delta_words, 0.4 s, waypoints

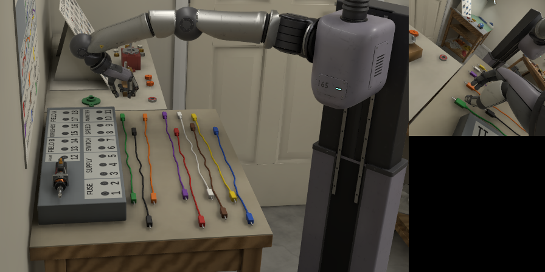R -201 740 1843, 5 97 24, 99 -8 11, 23, tips 13 22 105, 20 57 106, 5 57 105, -9 34 56. Base. Camera 1700, 2 42 91, 100 -5 0

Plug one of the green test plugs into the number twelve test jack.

R down 28 away 1 ccw 2 open 1t500500500i500500500m500499500r500500500 B500500500
